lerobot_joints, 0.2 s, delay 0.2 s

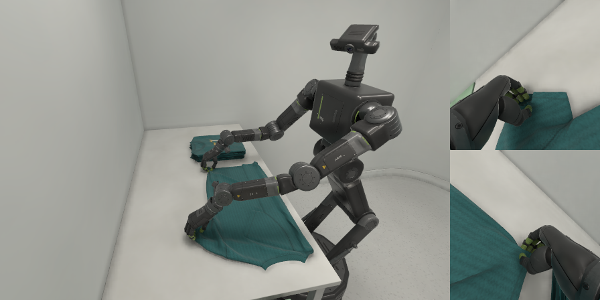R joints 26 23 -19 74 21 -57 12, 568 -282 13, 0 0 -100, 100 0 0, 7, tips 16 41 120, 21 61 124, 4 66 123, -12 65 122, -27 67 109. L joints 53 3 -27 29 15 -42 15, 679 169 16, 1 -1 -100, -100 0 -1, 16, tips 16 -35 121, 21 -65 124, 4 -68 124, -12 -67 122, -28 -69 109. Torso joints 391. Base. Camera 704 867 784, -17 -86 -48, -98 19 0
{"right_j1.pos": 26.3, "right_j2.pos": 22.5, "right_j3.pos": -18.8, "right_j4.pos": 74.0, "right_j5.pos": 20.8, "right_j6.pos": -57.4, "right_j7.pos": 12.2, "right_grip.pos": 8, "right_thumb_x.pos": 16.4, "right_thumb_y.pos": 40.9, "right_thumb_z.pos": 120.2, "right_index_x.pos": 20.8, "right_index_y.pos": 60.8, "right_index_z.pos": 123.6, "right_middle_x.pos": 4.0, "right_middle_y.pos": 65.5, "right_middle_z.pos": 123.4, "right_ring_x.pos": -12.2, "right_ring_y.pos": 64.9, "right_ring_z.pos": 122.0, "right_little_x.pos": -27.3, "right_little_y.pos": 66.7, "right_little_z.pos": 109.4, "left_j1.pos": 52.9, "left_j2.pos": 2.9, "left_j3.pos": -27.4, "left_j4.pos": 28.7, "left_j5.pos": 14.8, "left_j6.pos": -42.1, "left_j7.pos": 15.1, "left_grip.pos": 17, "left_thumb_x.pos": 16.2, "left_thumb_y.pos": -35.4, "left_thumb_z.pos": 121.3, "left_index_x.pos": 20.9, "left_index_y.pos": -65.3, "left_index_z.pos": 123.9, "left_middle_x.pos": 4.2, "left_middle_y.pos": -68.1, "left_middle_z.pos": 123.7, "left_ring_x.pos": -12.3, "left_ring_y.pos": -67.1, "left_ring_z.pos": 121.8, "left_little_x.pos": -27.6, "left_little_y.pos": -69.0, "left_little_z.pos": 109.5, "t1.pos": 390.6, "forward.pos": 0.0, "left.pos": 0.0, "turn_left.pos": 0.0}

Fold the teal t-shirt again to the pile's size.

{"right_j1.pos": 26.2, "right_j2.pos": 22.5, "right_j3.pos": -18.8, "right_j4.pos": 73.5, "right_j5.pos": 20.8, "right_j6.pos": -57.1, "right_j7.pos": 12.1, "right_grip.pos": 15, "right_thumb_x.pos": 15.2, "right_thumb_y.pos": 33.3, "right_thumb_z.pos": 123.1, "right_index_x.pos": 20.8, "right_index_y.pos": 60.8, "right_index_z.pos": 124.6, "right_middle_x.pos": 4.0, "right_middle_y.pos": 65.1, "right_middle_z.pos": 123.6, "right_ring_x.pos": -12.2, "right_ring_y.pos": 59.4, "right_ring_z.pos": 122.0, "right_little_x.pos": -27.4, "right_little_y.pos": 62.4, "right_little_z.pos": 109.4, "left_j1.pos": 53.0, "left_j2.pos": 2.8, "left_j3.pos": -27.4, "left_j4.pos": 27.6, "left_j5.pos": 15.1, "left_j6.pos": -41.8, "left_j7.pos": 14.8, "left_grip.pos": 23, "left_thumb_x.pos": 15.0, "left_thumb_y.pos": -29.5, "left_thumb_z.pos": 123.0, "left_index_x.pos": 20.9, "left_index_y.pos": -65.3, "left_index_z.pos": 124.9, "left_middle_x.pos": 4.1, "left_middle_y.pos": -66.9, "left_middle_z.pos": 124.5, "left_ring_x.pos": -12.3, "left_ring_y.pos": -62.5, "left_ring_z.pos": 121.8, "left_little_x.pos": -27.6, "left_little_y.pos": -63.8, "left_little_z.pos": 109.5, "t1.pos": 390.5, "forward.pos": 0.0, "left.pos": 0.1, "turn_left.pos": 0.0}
